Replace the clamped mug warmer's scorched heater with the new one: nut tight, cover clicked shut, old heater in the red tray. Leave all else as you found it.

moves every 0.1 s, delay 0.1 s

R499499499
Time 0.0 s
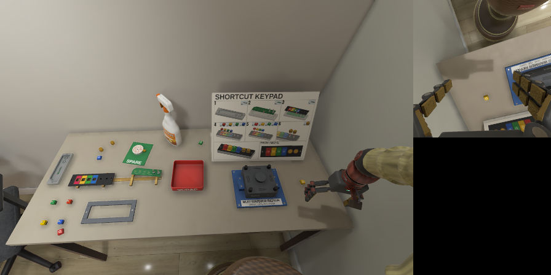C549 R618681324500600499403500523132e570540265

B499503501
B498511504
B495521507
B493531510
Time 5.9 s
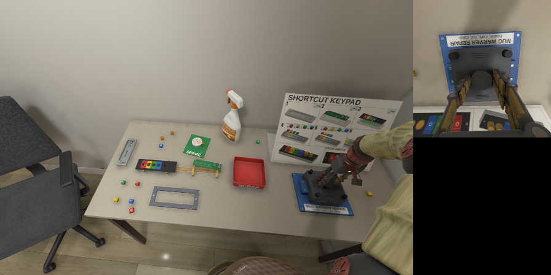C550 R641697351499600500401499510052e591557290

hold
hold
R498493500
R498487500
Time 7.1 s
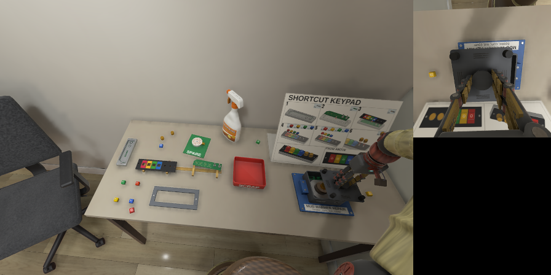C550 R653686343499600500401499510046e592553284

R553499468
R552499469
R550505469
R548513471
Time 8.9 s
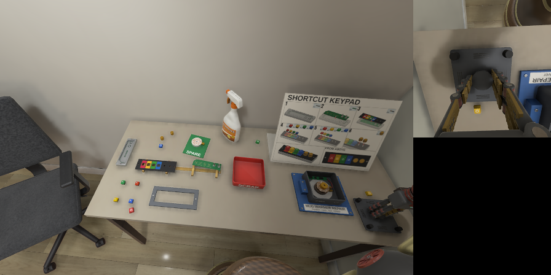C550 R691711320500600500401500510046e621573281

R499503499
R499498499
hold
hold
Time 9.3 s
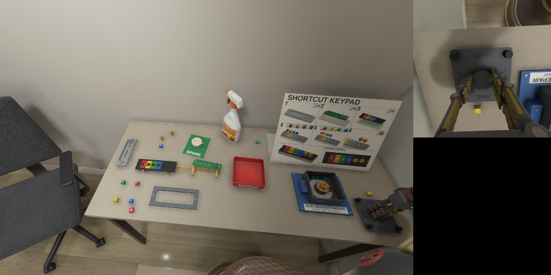C549 R691711320499600500401499510046e621574281

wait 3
R498498500500500500516
hold
R499498499
hold
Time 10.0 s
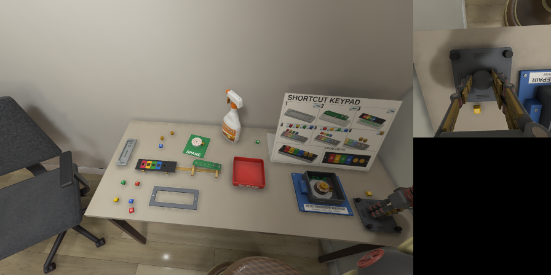C550 R691711320499600500401499510046e621573281

hold
hold
hold
hold
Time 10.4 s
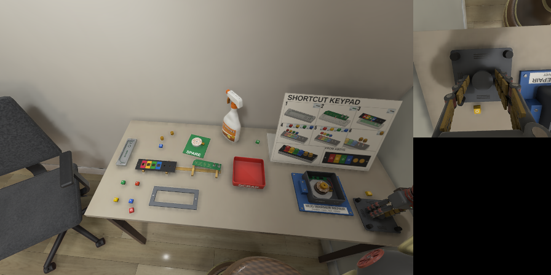C550 R691711320500600500401500510062e621573281

R499487500500505499500
R498477500500512500500
R496469501501526500500
R492470502501540500500
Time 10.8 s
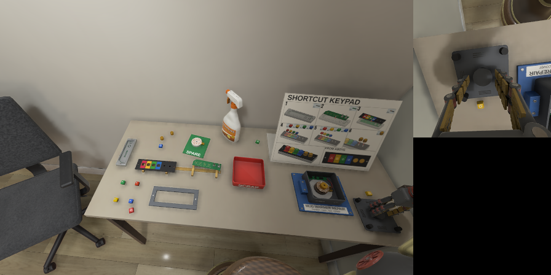C550 R691707320500600500402500519062e619571280

R489472505500546500500
R484477507500548501479
R480482510500548501500
R476487513501548501500
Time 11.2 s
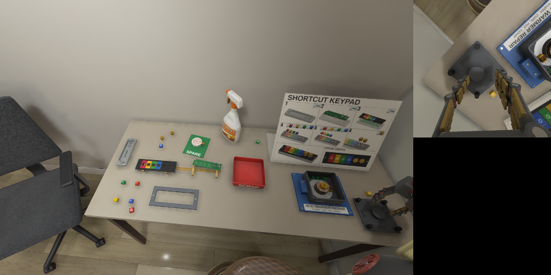C549 R687696323501600500433500574062e613564279

R472492515501548501500
R468495517501549501500
R466497518500549501500
R466498518500548501500
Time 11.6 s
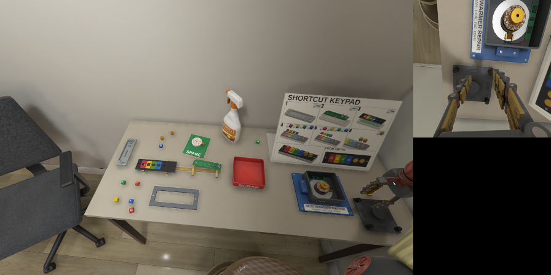C550 R674692331500600500507500600049e606560281

R466499518501548501500
R466498518501549501500
R466498519501549500500
R466498518501548501500
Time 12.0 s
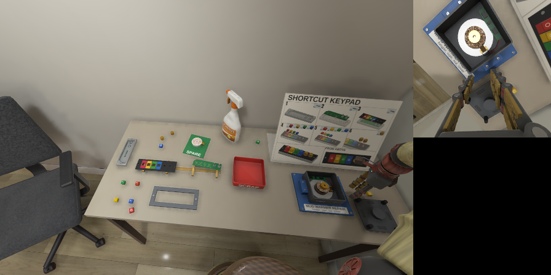C550 R660692339500600500571500570041e599557284

R466498518501548501500
R467499518501548501500
R469503517501549501500
R474506515501548501500
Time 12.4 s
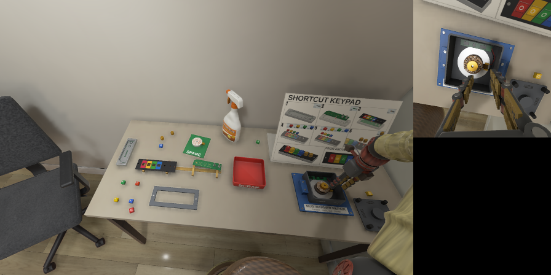C550 R647693347500600500600500506041e593555287

R483514509500540501500
R491521503500531501475
R497521500501518500500
R499514499
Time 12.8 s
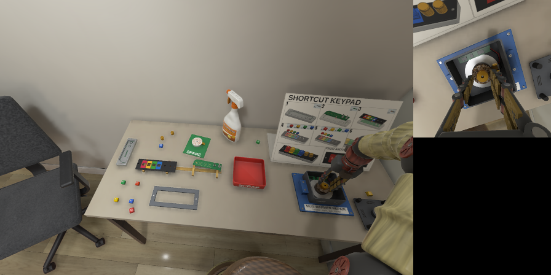C550 R641700351500600500589500454041e592558291

R499506499
hold
hold
hold
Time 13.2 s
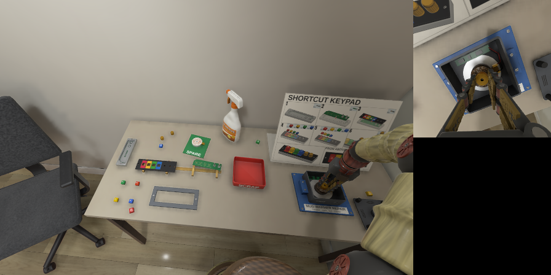C550 R641703350500600500588500452027e592560292

hold
hold
R498497500500484500500
R498497500500466500500
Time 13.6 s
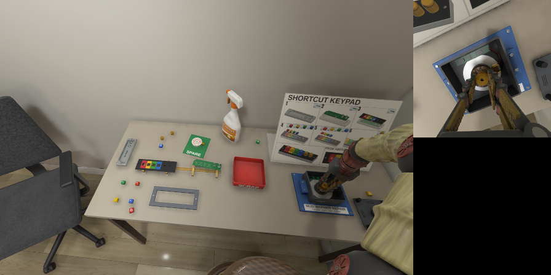C550 R640703351500600500589500454027e592560292

R498497500500452500500
R498497500499444499500
R498497500499440499500
R498497500500439499500
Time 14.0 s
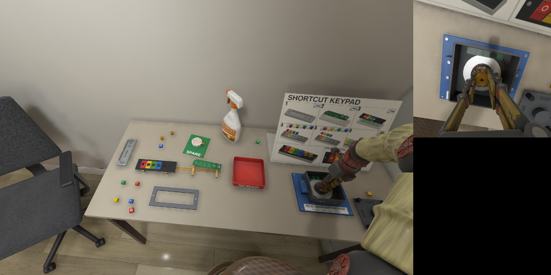C550 R640703351500600500597500525026e592560293

R498497500500439499500
R498497500500439499500
R497497499500439499500
R497497499500438498500
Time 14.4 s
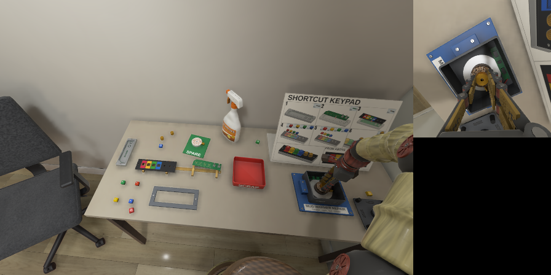C550 R640703351499600500552500586026e592560293

R497497499500438498500
R497497499500439499500
R497497499500439500500
R497497499500439499500
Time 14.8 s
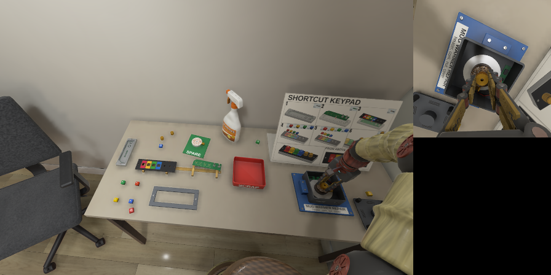C550 R641703351500600500455500589026e592560292

R497497499500439499500
R497497499500439499500
R498497498499439499500
R498497498499439499500
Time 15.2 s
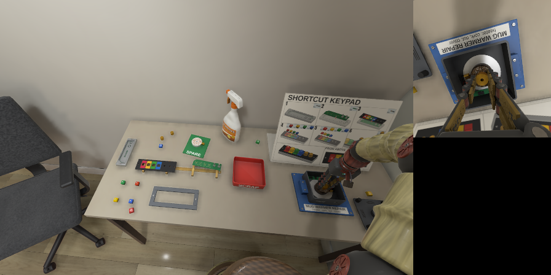C550 R640703351499600500402499521026e592560292

R498497498500439498500
R498497498500439498500
R498497498500439498500
R498497499500439498500
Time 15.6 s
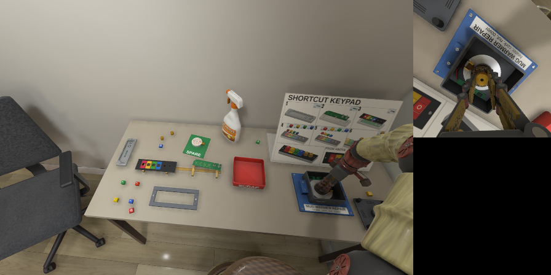C550 R640703350499600500422499437026e593560292

R498497499500439498500
R498497499501439498500
R498497499501439498500
R499497499501440498510
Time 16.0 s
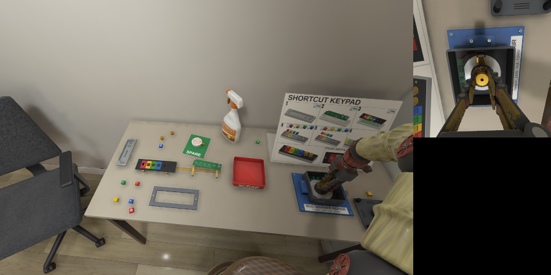C550 R640703350499600499489499401026e592560292

R499497499501449499500
R499497499501465499500
R498497499501495499500
R498497499501525500500
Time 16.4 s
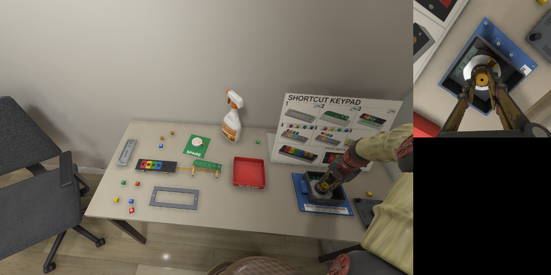C550 R641703350500600500558500419027e593560292

R499498500501545500500
R500499500500555500500
R500499500500559500500
R499498499501561500500
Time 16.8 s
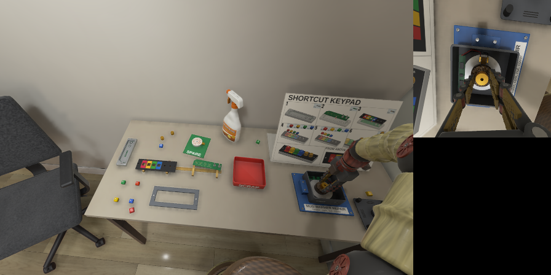C550 R641703351500600500505500400037e593560293

R499498499501561501500
R499498499501560501500
R499498499500560500500
R499498499500560500500
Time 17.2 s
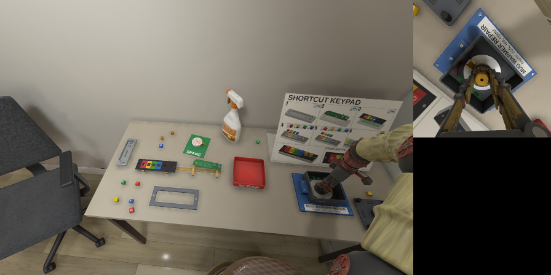C550 R641703351500600501425500434037e593560292

R499498499500560501500
R499498499501560501500
R499498499501560501500
R498498499500560501500
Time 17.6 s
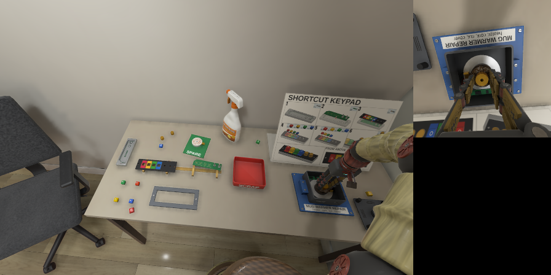C550 R641703351500600501404500528037e593560292

R499498499500560500500
R499498500500560500500
R499498499500560501500
R499498499501558501479
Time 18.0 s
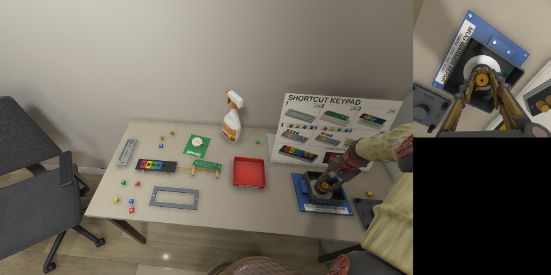C550 R641703351500600500462500592037e593560292

R499498499501549500500
R498498499500537500500
R498498499500521500500
R499499500
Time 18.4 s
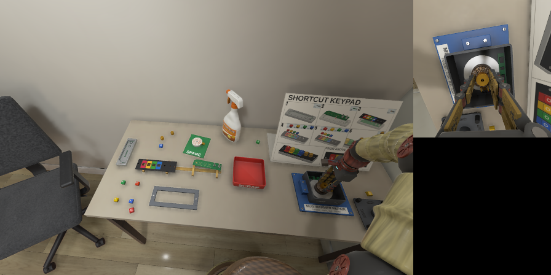C550 R641703351500600500526500597031e593560292

R499499499500501500500
hold
hold
hold
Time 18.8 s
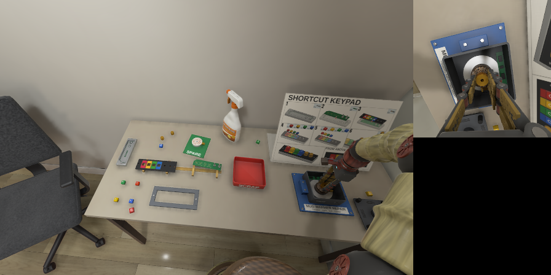C550 R641703351500600500528500596027e593560292

R499498499500484500500
R499498499500466500500
R499498499500452500500
R499498499500444499500
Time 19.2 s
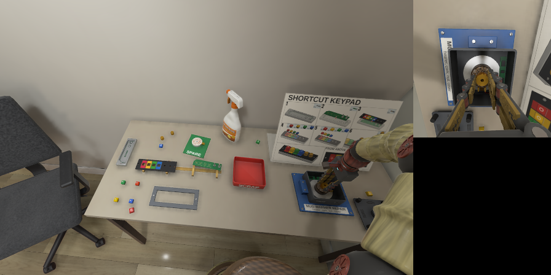C550 R641703351500600500505500600027e593560292

R499498499499441499500
R499498500499440499500
R499498500500440499500
R499498500500440499500
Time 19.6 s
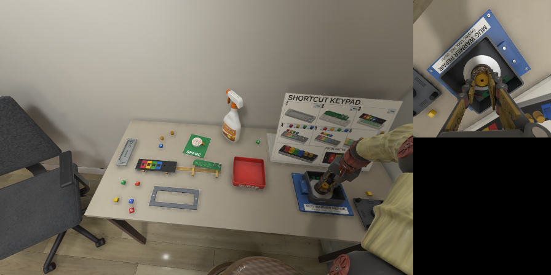C550 R641703351499600500421499561027e593560292

R499498500500440498500
R499498500500439498500
R499498500499439498500
R498498500499440498500
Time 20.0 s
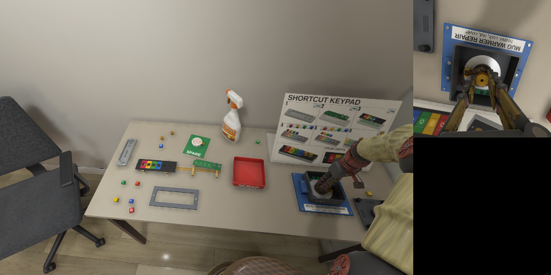C550 R641703351499600501403499476027e593560292

R498498500500440498500
R498498500501440498500
R498498500501440498500
R498499500501439499500
